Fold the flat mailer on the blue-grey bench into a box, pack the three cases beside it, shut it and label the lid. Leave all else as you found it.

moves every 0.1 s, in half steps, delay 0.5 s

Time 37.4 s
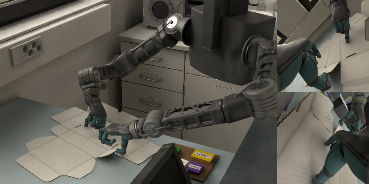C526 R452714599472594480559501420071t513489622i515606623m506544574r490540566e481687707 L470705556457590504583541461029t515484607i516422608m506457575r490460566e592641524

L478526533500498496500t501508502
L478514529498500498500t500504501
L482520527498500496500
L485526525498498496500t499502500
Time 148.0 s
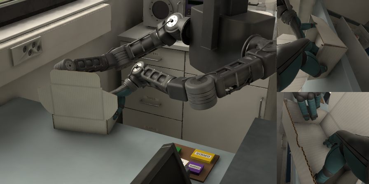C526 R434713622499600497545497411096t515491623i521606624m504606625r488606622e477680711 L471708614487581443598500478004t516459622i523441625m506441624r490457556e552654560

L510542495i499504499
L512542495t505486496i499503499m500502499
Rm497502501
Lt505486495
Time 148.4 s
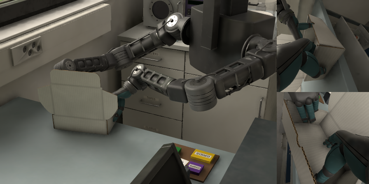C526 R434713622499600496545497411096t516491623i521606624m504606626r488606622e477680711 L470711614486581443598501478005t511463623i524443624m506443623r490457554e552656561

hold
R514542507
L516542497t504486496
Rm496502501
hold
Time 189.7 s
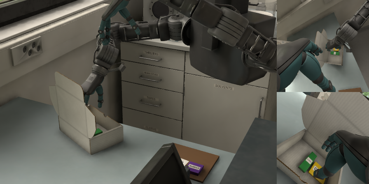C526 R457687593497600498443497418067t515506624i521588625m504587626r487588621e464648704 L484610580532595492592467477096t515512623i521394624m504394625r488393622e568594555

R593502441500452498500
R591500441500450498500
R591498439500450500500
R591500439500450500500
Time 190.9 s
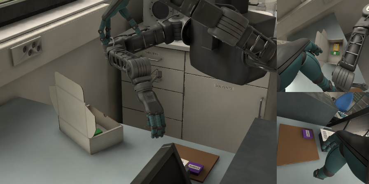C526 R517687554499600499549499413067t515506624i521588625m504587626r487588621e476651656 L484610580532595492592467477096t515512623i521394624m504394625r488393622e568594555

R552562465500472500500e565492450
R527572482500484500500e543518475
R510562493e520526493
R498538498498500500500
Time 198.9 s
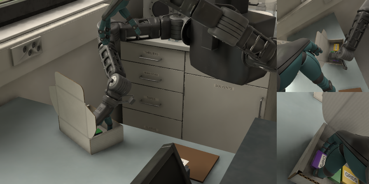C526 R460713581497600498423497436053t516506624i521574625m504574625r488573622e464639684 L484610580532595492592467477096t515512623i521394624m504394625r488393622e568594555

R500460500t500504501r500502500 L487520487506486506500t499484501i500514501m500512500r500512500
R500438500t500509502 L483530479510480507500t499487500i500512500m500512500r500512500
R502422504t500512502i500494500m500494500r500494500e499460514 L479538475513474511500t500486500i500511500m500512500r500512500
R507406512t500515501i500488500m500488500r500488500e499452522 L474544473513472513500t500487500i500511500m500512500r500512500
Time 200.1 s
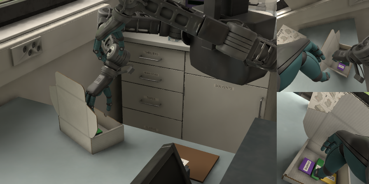C526 R458681590503600492423497436051t515510625i521576626m504576626r488577622e464626701 L474625572515597517598484507038t515479624i521426626m504425625r488426622e574604542

R419446551483500481500t500502500 L477546475513472511500t502480495i500511497m500505498e513518483
R407452521483500483500m500501500 L477542475515472511500t500501500i500499500m500501500e513516485
R397460494485500485500 L476542473515470513500
R394470476487500487500 L476544473513470513500
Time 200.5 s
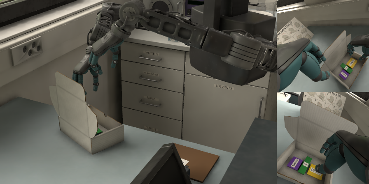C526 R446667607516597480423500436032t515522625i521569625m504570625r488571622e468628723 L468634567501596528596491527033t515477624i521430625m504428625r488429622e577610537

R402480470489502489500 L475544475511472511500
R436512472494502492500 L473554478511476511500
R472536474e492506468 L471558484511480509500
R493532484 L475554491506488506500
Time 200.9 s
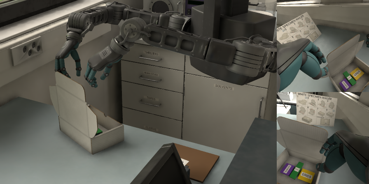C526 R425656612530589467423502436031t515524625i521569626m504570625r488571622e469629726 L462645561484591537587496549028t515473624i521431625m504430625r488429622e580614534

L480540499
L488522501
hold
hold
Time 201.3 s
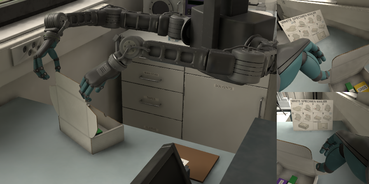C526 R413658606534586463423503436031t515524625i521569626m504570625r488571622e465630714 L456655557472587540579497561031t515476624i521430625m504430625r488429622e579620532

hold
R502514500500498500500t500502500i500499500r500497500 L508512502500496500500r500503500e504492498
R504530500500496500500t500507498i500496499m500498499 L514528505500494498500t500493499i500504500m500501500
R506546500t500501500i500499500m500499500r500498500 L514546505500496498500t500498500i500503500m500502500
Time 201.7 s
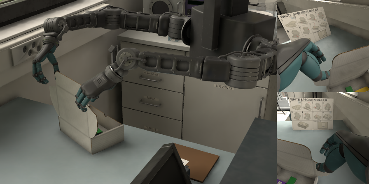C526 R413659605534587463423503437031t515524625i521569626m504570625r488571622e465630714 L453660557470586541578498563031t515476624i521430625m504430625r488429622e577623533

R504552500500498500500t500507498i500496499m500498499 L510554503500498500500t501491498i500505499m500503499
R502548502t501512497i499493498m500497499 L504550502500498500500t500502500i501500500m500499500
R502536502t500498500i500501500m500501500 L502536500t500493499i500504499m500501500
R500518500t500500501i500499500m500500501 L500520500t501487497i500508498m500503499
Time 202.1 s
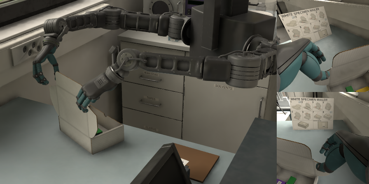C526 R413662605534587464424503435028t515526624i521568625m504569625r488568622e465631714 L455663557470587540577497564029t515475624i521431625m504430625r488432622e578622532

R500506500t499492502i500504501 L500508500t501485496i499509498m500505499
Ri500502501 Lt499509502i500495501m500500501
Rt500502501i500498501m500495500r500495500 Lt499507503i500498502m500502501r500505500
Lt499510503m500503501
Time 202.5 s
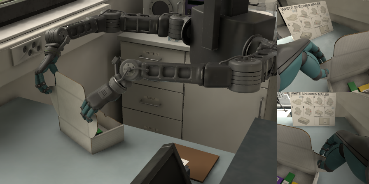C526 R414672606535587464424503435019t516532623i521565624m504568624r488568622e465635715 L456674558469587539576497565019t515468623i521436624m504432625r488432622e579626531

Ri500495500m500495500r500495500 Lm500504500r500505500
Rt500505500i500494500m500495500r500495500 Li500504500m500504500r500505500
Rt500505500i500494500m500495500r500495500 Li500504500m500505500r500505500
Rt500505500i500494500m500495500r500495500 Lt500501500i500505500r500505500
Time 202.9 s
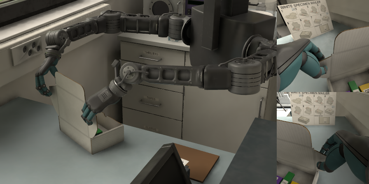C526 R414673606534587464424503435023t515528624i521566626m504567625r488567622e465635715 L456674558469587539576497565017t515467623i521436625m504434625r488433622e579627531

Rt500505500i500494500m500495500r500495500 Li500505500m500505500r500505500
Rt500505500i500494500m500495500r500495500 Li500505500m500505500r500505500
Rt499506500i500495500m500495500r500494500 Li500505500m500505500r500505500
Rt500503499i500497499m500499500r500493500 Li500505500m500505500r500504500
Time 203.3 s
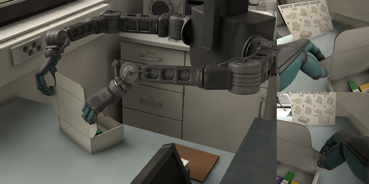C526 R414673606534587464424503435008t515535625i521558626m504559625r488559622e465635715 L456674558469587539576497565014t515470624i521442625m504441625r488441622e579627531

Rt501514495i499492497m500498499r500497499 Lt501490498i500505498m500501499
R500502500t502525489i499487494m501495497r501496498 Lt502480494i499510495m500503497
Rt503531485i499484492m501493496r501495498 Lt503473489i499513492m500505496r500502500
Rt503529486r501495498 Lt502479491
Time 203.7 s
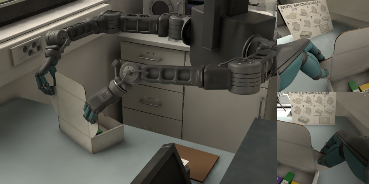C526 R414672606534587464424503435001t515538625i521553626m504554626r487554622e465635715 L456674558469587539576497565010t515471624i521446626m504446625r488446622e579627531

Rt503529486i498483492 Lt502479492i498515493m500506498r501505498
Lr501506497
Ri498482492 Lt502479491i497516493m500507497
Li499517492r500504498
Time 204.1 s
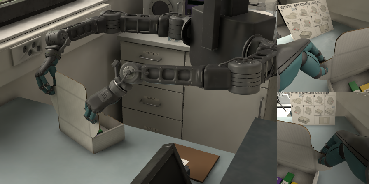C526 R414673606534587464424503435000t516540625i522552626m505553625r487552622e465635715 L456674558469587539576497565000t516462622i523450624m504449623r488449622e579627531

hold
hold
R502498500500508500500 L502500502500492500500
R504498502500516500500 L502500504502484498500
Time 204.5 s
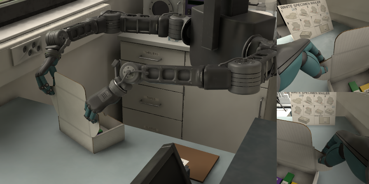C526 R414673605534587464424503435000t516541624i519553626m505553625r488551622e465635715 L456674558469587539576497565000t515462623i519450625m504450624r488451621e579627531

R504500504502522498500 L504498506502478498500e494484506
R506500504502528498500 L504498506502472498500
R508498504504532498500 L504498506502468498500
R510498503504534496500e505480512 L504500508504466496500
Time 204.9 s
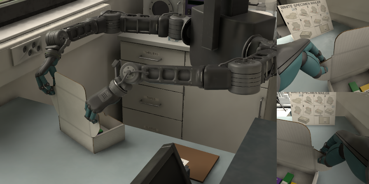C526 R414673606534587463423503436000t517540625i523552626m505553625r488552622e465635716 L456674558468587538574497567000t516463623i521451625m503451624r487451621e579627531

R508500504502538496500e505480510 L505500512504464496500t502477490i498515493
R510498503502540496500 L505500512504460498500
R512500501502540494500m500494497r501494497 L503502512506458498500e471490524
R512500499502542492500 L503500512508458496500e468486528
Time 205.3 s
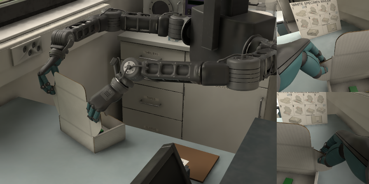C526 R415673606526587458411505455000t517540625i523552626m505553625r488553622e466633719 L457674559462587532557495582000t515463623i521451624m503450624r487451621e577624533

R512500499501542490500 L501500512510458495500
R514500497501540490500 L501500514510458497500
R514500497499540488500 L499500514510458499500
R514498495497542488500 L499500514512460501500
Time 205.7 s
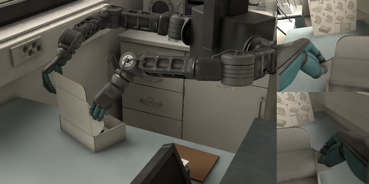C526 R417673607517587454403508479000t516540625i523552626m505553625r488552622e467629720 L458674560456587524535491593000t515463623i520451625m503450624r487450622e573622536

R514500495497542490500 L497500514512460501500
R514500493497540490500 L497500514510458501500e470498534
R514500493495540490500 L495500516510458503500
R514498491495540490500e496490470 L495500516510460503500
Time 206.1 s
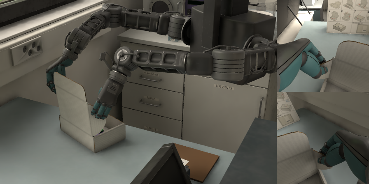C526 R419673607508586450402517513000t516540625i523552626m504553624r488552622e466628717 L459674562451586515501484599000t515463623i520451625m503450624r487450621e566621542

R514500491493540490500e496490466 L495502514510462505500
R513500489494538492500e496494468 L493500512510462505500
R513502489494534492500e498494472 L493502512508464506500
R511500489492532492500e498496474 L493502512508468506500
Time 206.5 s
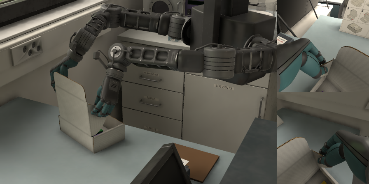C526 R420672607499585447410522538000t516540625i523552626m504553624r488552622e465627712 L458674564447585506475478594000t515464623i520451625m503450624r487451621e560621548

R511500489492530492500 L493502514508470508500
R509500489492524492500t502523490i497486494m500495498r501496498 L493500512506474506500t502482493i499511495m501506497r501502499
R506502494496506496500t501508497i499495498m500498499r500498499 L494502508504494502500t501493498i500504498m501502499r500501500e496516504
R502500498500484498500t500499500i500501500m500501500r500501500 L498502504502516500500t500501500i500499500m500499500r500499500e507520482
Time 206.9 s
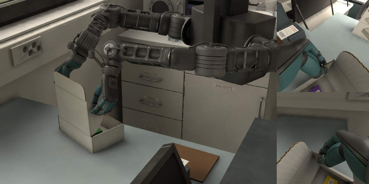C526 R422672606487583446425528560000t516540625i523552626m504553625r488553622e464625705 L457674565444583495451472582000t515464623i520451625m503450624r487451621e555623555

R498500500504464500500t500497500i500503500m500503500r500503500 L502502496498534496500t500503500i501497500m500497500r500497500
R494500502506454504500t500496500i500506500m500505500r500504500 L504500492494546494500t500505500i500496500m499495500r500497499
R490500507506446508500t500489500i500514500m500512500r500514501 L505500490492554494500t500510501i500490499m500487501r500487500
R488500507507444510500t499491500i498513499m500512500r500513500 L505500488490556495500t501505501i500485499m501487501r500487500
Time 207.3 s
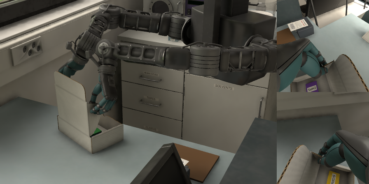C526 R422672605480582446437531571000t516539625i524552626m504554625r488554622e464625702 L457674566444582488439469573000t514465623i520450625m503449624r487450622e552625559

R490502505506452508500i497508499m500507500r500511499 L503500488492548494500m501492501r501488499
R490492503504464506500t499497500r500506498 L501492490492536496500t500503500i501492500m501494500r501489499
R492452504502482504500t500496500i499501500m500502500r500502499e505482514 L502454494496520498500i500497501r500494500e515472489
R494408504500494502500e506464504 L504418500496510498500t500503500e512456499
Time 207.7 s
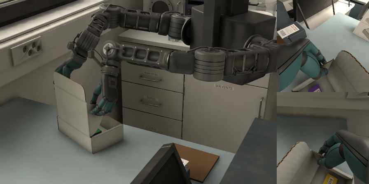C526 R421672606496584446414525545018t516531625i524564626m504564625r488564623e465626709 L458674565446584504468475591017t514472624i520441625m503439625r487441622e557626551

R494384502r500499501e506460498 L512426507488522497500r500501501e520460493
R496386502502498500500e505464490 L525462515480540495500e533472478
R504406492508482508500r500499500e505466484 L533490518474550494500
R507430482515462515500 L535502518474552494500
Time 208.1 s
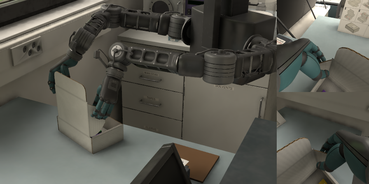C526 R420669607504586448406520526027t515526625i521569625m504569625r488572621e465626714 L458670564449586511489480597029t515475624i521431625m504431625r488429621e563623545

R506454474519452519500 L533508518474552494500
R508474471521448519500 L533508520474550494500
R510486471521448519500 L533510520474550494500e539488476
R510490471521448521500 L533510520474552494500
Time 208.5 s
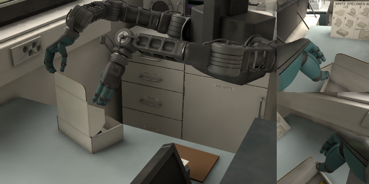C526 R420644606506588452403515517031t515524625i521569625m504570625r488571622e467618712 L464660567456589512518496598031t515476624i521430625m504430625r488430622e569616542

R512492471521446521500 L531508520474552494500
R512494471521446521500e501488476 L531510518474550494500
R514496469523448521500 L529510518474550494500
R518498465521450521500 L527514518473552492500e531492486
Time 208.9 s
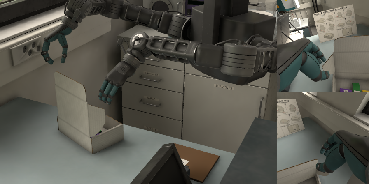C526 R422638601508595469402502481031t515524625i521569625m504570625r488570621e467615707 L472662571464593508554513583031t515476624i521430625m504430625r488430622e577614536

R533506450517456517500 L521516517474552494500e527492488
R547516439513466513500 L515520517474552494500e522496491
R549522439508480508500 L511524515474550494500e516498493
R539522452 L507526514474550494500
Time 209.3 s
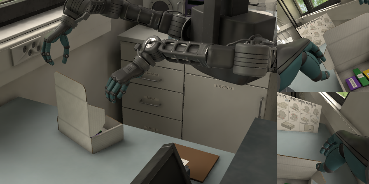C526 R424637596502599486415494448031t515524625i521569625m504570625r488570621e467613702 L478664574470595502579523557031t515476624i521430625m504430625r488430622e584613531

R523512475 L503528514474552494500
R508504492 L499532514474552494500
L497532512472552494500e494490506
L497532512472552494500e489482513
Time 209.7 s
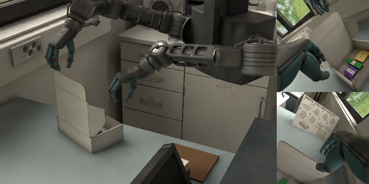C526 R432640585494600496432493427031t515524625i521569625m504570625r488570621e467612693 L482668577474596493595527518031t515476624i521430625m504430625r488430622e589612529

L499532512474550494500
L499532510474550494500
L497534510474552494500
L497534510472552494500
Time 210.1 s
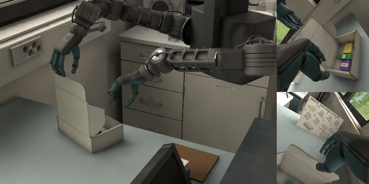C526 R435642581494600496432493427031t515524625i521569625m504570625r488570621e467612690 L481676580474595482593520470031t515476624i521430625m504430625r488430622e589611529

L494540508472552494500
L492548504474548494500
L488552497482534495500
L483550491492516498500
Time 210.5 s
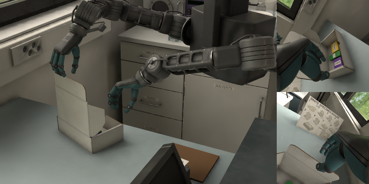C526 R435642581494600496432493427031t515524625i521569625m504570625r488570621e467612690 L481683582470592474576507435031t515476624i521430625m504430625r488430622e586608533

L487532491498506500500e486518503
Le494504502
hold
hold
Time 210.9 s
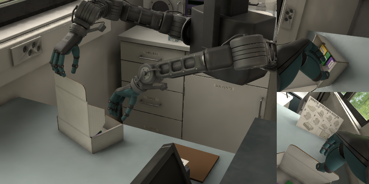C526 R435642581494600496432493427031t515524625i521569625m504570625r488570621e467612690 L479691583465589469555493417031t515476624i521430625m504430625r488430622e580611535

hold
hold
L494508500500496500500
L486518501500492500500
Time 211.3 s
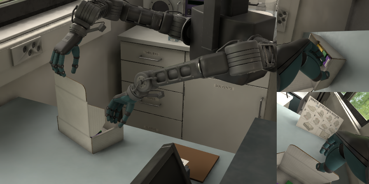C526 R435642581494600496432493427031t515524625i521569625m504570625r488570621e467612690 L477695582464588470552492415031t515476624i521430625m504430625r488430622e578613535

L482530495
L483538489
R502500500 L487534487
L491526490500498500500
L494512494
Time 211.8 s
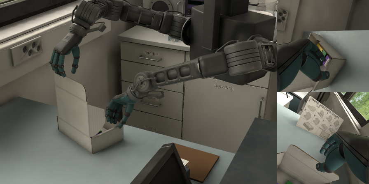C526 R435642581494600496432493427031t515524625i521569625m504570625r488570621e467612690 L476698582465588468555492417031t515476624i521430625m504430625r488430622e576614536

L498504498
hold
Lt500496500i500505500m500504500r500506500
hold
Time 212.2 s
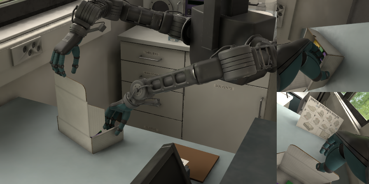C526 R435642581494600496432493427031t515524625i521569625m504570625r488570621e467612690 L473704579466588468556492417031t515476624i521430625m504430625r488430622e573619537

Lt500496500i501505500m500504500r500506500
Lt500496500i501505500m500504500r500506500
Li500505500m500504500r500506500
Lt500496500i500505500m500505500r500506500
Lt500496500i500505500m500505500r500506500
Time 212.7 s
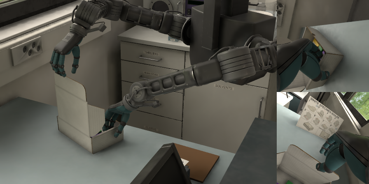C526 R435642581494600496432493427031t515524625i521569625m504570625r488570621e467612690 L473705579466588468556492418026t515474624i520433625m504432625r488433622e573619537

Lt500496500i500505500m500505500r500506500
Lt500496500i500506500m500505500r500506500
Lt500501500i500501499m500505500
Li500500499m500505500
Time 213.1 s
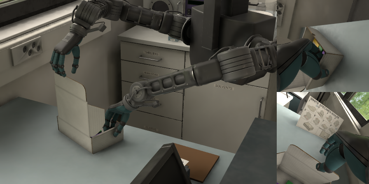C526 R435642581494600496432493427031t515524625i521569625m504570625r488570621e467612690 L473705579466588468556492418016t515470624i521439625m504438625r488440622e573619537

Lm500505500
Lt501486497i499509498m500502499r500502499
Lt502473491i499516495m500504497
L500502500t504465484i498520492m501507495
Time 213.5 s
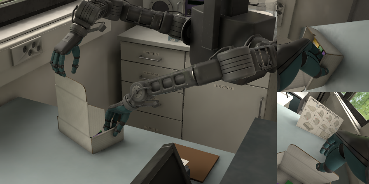C526 R435642581494600496432493427031t515524625i521569625m504570625r488570621e467612690 L473705579466588468556492418008t515467625i521443626m504444625r488448622e573619537

L500510500t504467484i498519491m501508495r501505498e494500504
L500518502t503467484i496521490m501509495r501506497e490502507
L504520502m500508497
Lt502466484m500508497r501504498
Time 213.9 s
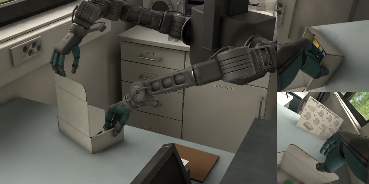C526 R435642581494600496432493427031t515524625i521569625m504570625r488570621e467612690 L473705579466588468556492418005t515466624i521445625m504447625r487449622e573619537

hold
hold
R500516502500498500500t500501500r500497500 L500516500500500498500
R500532502t500507499i500496500m500499500
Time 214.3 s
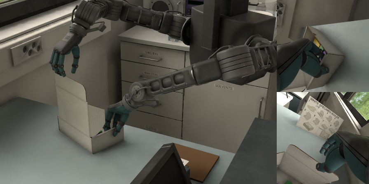C526 R435642581494600496432493427031t515524625i521569625m504570625r488570621e467612690 L473705579465588468556492418003t516465624i522446625m505448624r487450621e573618537

R500540502500496500500t500502500i500498500m500497500r500498500
R500536502t500508498i500495499
R500524502t500498500i500501500
Ri500501500
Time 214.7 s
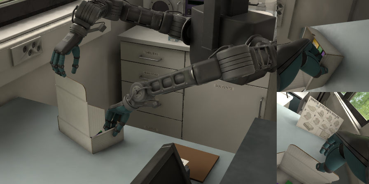C526 R435642581494600496432493427031t515524625i521569625m504570625r488570621e467613690 L473705579465588468556492418003t515465624i518446625m504448625r488450621e573618537

hold
Rt500503500i500496500m500496500r500496500 Lt505466484i501520491m501509495r500503498
Rt500504500
Rt500504500i500495500m500495500r500496500
